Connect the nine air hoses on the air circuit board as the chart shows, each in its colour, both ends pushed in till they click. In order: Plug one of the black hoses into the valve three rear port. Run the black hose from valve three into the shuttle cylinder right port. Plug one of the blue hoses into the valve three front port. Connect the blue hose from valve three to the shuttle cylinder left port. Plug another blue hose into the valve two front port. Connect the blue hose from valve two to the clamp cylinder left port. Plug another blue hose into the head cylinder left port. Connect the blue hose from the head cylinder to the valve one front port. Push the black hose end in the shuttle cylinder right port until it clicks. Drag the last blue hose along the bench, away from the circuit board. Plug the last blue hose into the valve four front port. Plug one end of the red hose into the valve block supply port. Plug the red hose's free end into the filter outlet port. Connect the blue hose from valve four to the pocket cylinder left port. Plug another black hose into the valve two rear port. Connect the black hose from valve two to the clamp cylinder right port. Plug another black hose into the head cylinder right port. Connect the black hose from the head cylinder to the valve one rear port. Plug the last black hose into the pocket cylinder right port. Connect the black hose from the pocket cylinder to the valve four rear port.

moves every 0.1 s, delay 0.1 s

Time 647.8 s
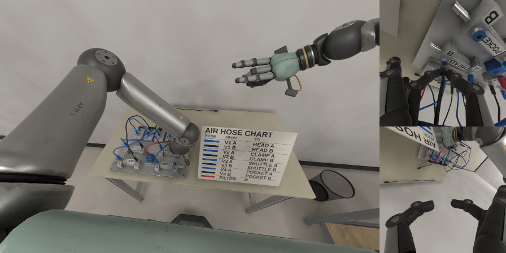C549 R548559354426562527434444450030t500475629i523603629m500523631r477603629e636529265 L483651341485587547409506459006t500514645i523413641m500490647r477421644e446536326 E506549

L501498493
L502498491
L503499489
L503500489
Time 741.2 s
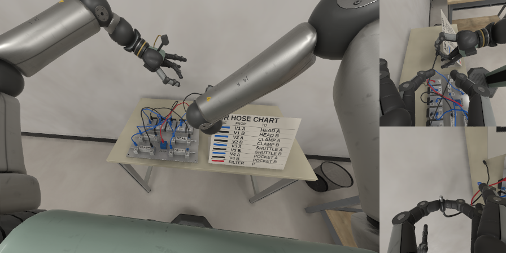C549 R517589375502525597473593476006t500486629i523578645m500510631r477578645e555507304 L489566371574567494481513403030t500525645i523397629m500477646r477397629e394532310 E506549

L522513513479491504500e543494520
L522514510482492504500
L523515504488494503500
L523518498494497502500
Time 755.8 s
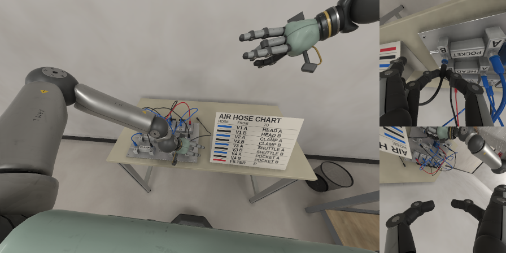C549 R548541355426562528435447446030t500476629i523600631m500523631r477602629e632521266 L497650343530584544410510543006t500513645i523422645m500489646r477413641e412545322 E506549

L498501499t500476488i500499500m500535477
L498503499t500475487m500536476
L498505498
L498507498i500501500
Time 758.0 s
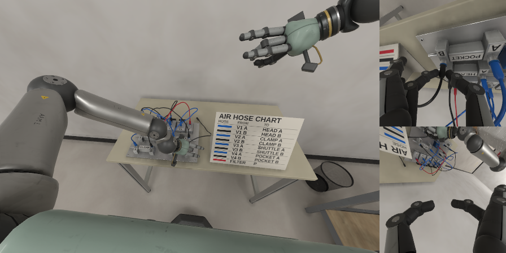C549 R548540354426562527435447446030t500476629i523600631m500523631r477602629e632521266 L496652342530584544410510543011t500514644i523423645m500485646r477414641e409550321 E506549

Li500486492m500493500r500488492
Li500483490m500496501r500489491
L499498498t500502501i500485490m500499501r500492493
L498497495i500489492r500493494
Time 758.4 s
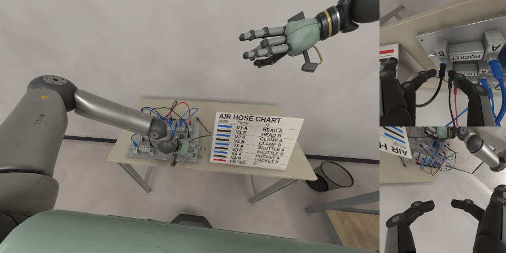C549 R548540355426562527435447446030t500476629i523600631m500523631r477602629e632521266 L496652342530584544410510543024t500521644i523407637m500479646r477404635e409550321 E506549

L497494491i500493495r500493494
L495491486r500493494
L493486482i500497497r500497497
L492480480i500498498
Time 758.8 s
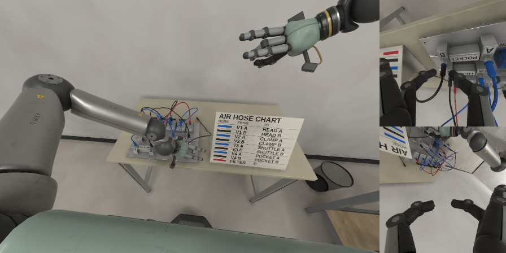C549 R548540354426562527435447446030t500476629i523600631m500523631r477602629e632521266 L495650338530584544410510543024t500521645i523399630m500480647r477398630e407549320 E506549

L493472481i500499499e497479497
L494465484e498471496
L498457493e497465494
L501451504500500500500e496461491
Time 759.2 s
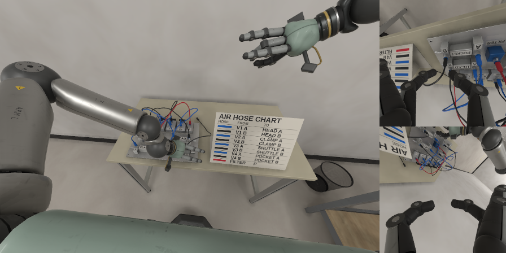C549 R548541355426562527435447446030t500476629i523600631m500523631r477602629e633521266 L492637331531584544410510543024t500521645i523397629m500480647r477398629e406541319 E506549

L503445513e496459488
L504444519e495463486
L506442524e494467485
L506445527e496472486
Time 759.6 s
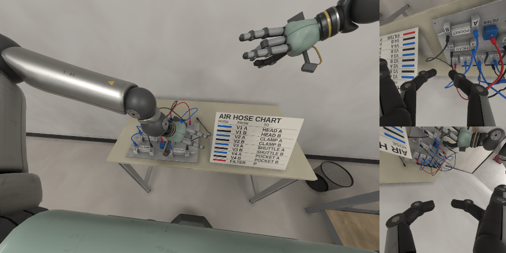C549 R548541355426562527435447446030t500476629i523600631m500523631r477602629e632521266 L493616337531584544410510543024t500521645i523397629m500480647r477398629e404524314 E506549

L507447529e499477489
L507450529e502480491
L506457525e504484494
L504470517e504489496
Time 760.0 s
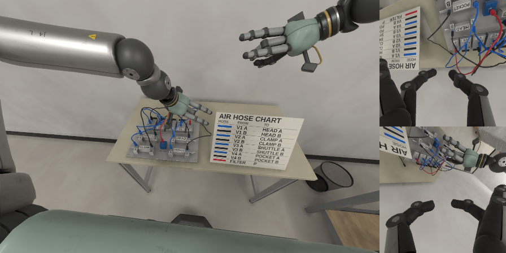C549 R548541355426562527435447446030t500476629i523600631m500523631r477602629e632521267 L497591351530584544410510543024t500521645i523397629m500480647r477398629e403513308 E506549

L502482510500500499500
L500492503
hold
hold
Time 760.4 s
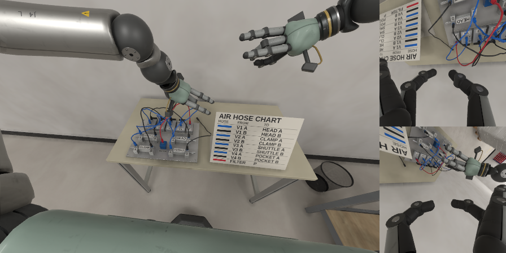C549 R548540355426562527435447446030t500476629i523600631m500523631r477602629e632521266 L498584355531584544410511543024t500521645i523397629m500480647r477398629e404510307 E506549

hold
L499500499
hold
L499500499
L499500499
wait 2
B501501500
B507502500
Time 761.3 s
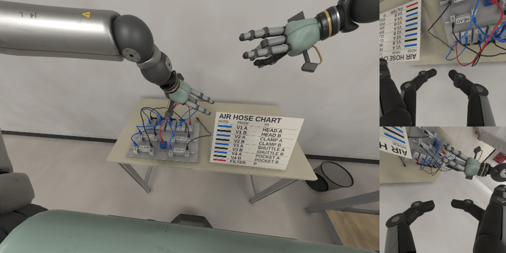C549 R548540355426562527435447446030t500476629i523600631m500523631r477602629e632521266 L498585355531584544410510543024t500521645i523397629m500480647r477398629e404510307 E506549

B515504500
B524506500
B531508500
B538510500
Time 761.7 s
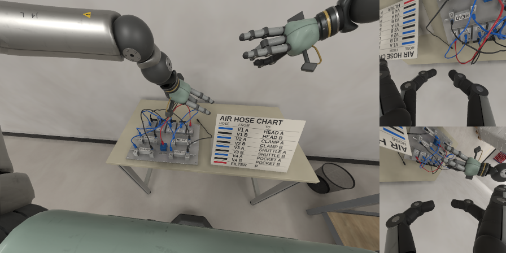C549 R548540355426561528435447446030t500476629i523600631m500523631r477602629e632521269 L498585356531584544410510543024t500521645i523397629m500480647r477398629e404510309 E506549

B543511500
L498499498 B548512499
B551513499
B552514500
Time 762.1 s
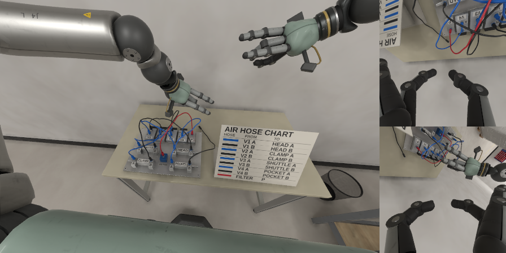C549 R548541355426562527435447446030t500476629i523600631m500523631r477602629e632521267 L498585355531584544410510543024t500521645i523397629m500480647r477398629e404510307 E506549

B553514500
B552514500
B551513499
B547512499
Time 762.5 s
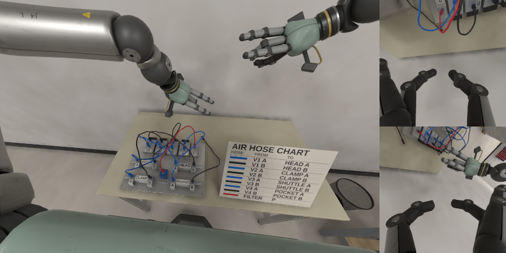C549 R548540355426562527435447446030t500476629i523600631m500523631r477602629e632521266 L498585355531584544410510543024t500521645i523397629m500480647r477398629e404510307 E506549

B543511500
B537510500
B531508500
B523506500
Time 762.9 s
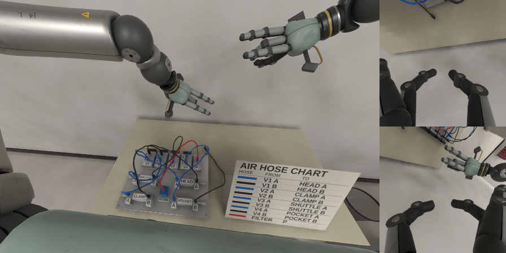C549 R548541354426562527435446446030t500476629i523600631m500523631r477602629e633521265 L497585354531584544410511543024t500521645i523397629m500480647r477398629e404510306 E506549

B515504500
B507502500
hold
hold
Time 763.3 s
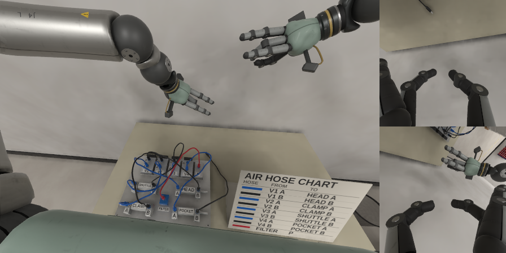C549 R548541354426562527435447446030t500476629i523600631m500523631r477602629e633521265 L498585354531584544410511543024t500521645i523397629m500480647r477398629e404510305 E506549

hold
hold
hold
hold
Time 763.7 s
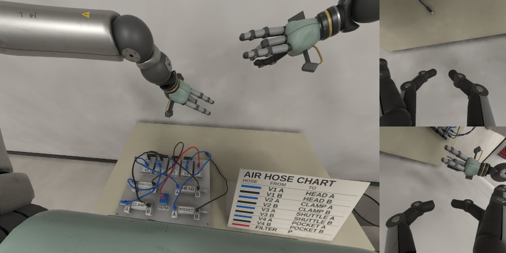C549 R548540355426561528435447446030t500476629i523600631m500523631r477602629e632521267 L497585355531584544410510543024t500521645i523397629m500480647r477398629e404510307 E506549

hold
hold
hold
hold
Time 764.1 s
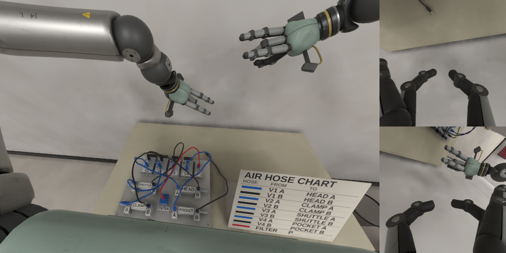C549 R548540354426562527435447446030t500476629i523600631m500523631r477602629e632521266 L498585355531584544410510543024t500521645i523397629m500480647r477398629e404510306 E506549

Lt500505501m500496501
Lt500519505m500481504
Lt500537505m500462504
Lt500545501m500457500
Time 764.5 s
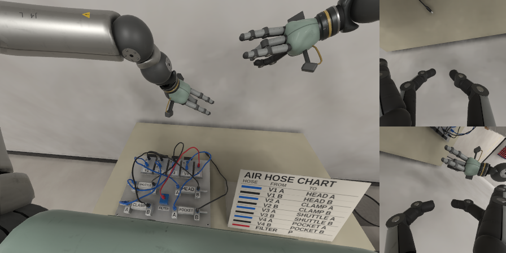C549 R548540355426562527435447446030t500476629i523600631m500523631r477602629e632521266 L498585355531584544410510543032t500525646i523397629m500475648r477398629e404510307 E506549

Lt500540496m500462496
hold
Lt500514495
hold
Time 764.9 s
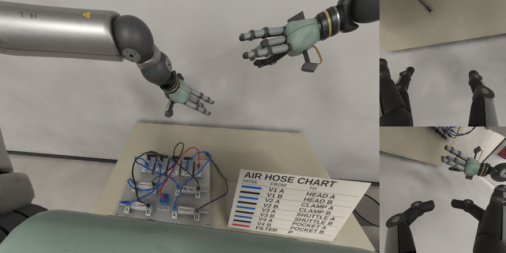C549 R548540355426562527435447446030t500476629i523600631m500523631r477602629e632521266 L498585355531584544410510543122t500569648i523397629m500429648r477398629e404510307 E506549

Lm500499499
Rt500497503m500503503
Rt500485512m500516512
Rt500466518m500535517
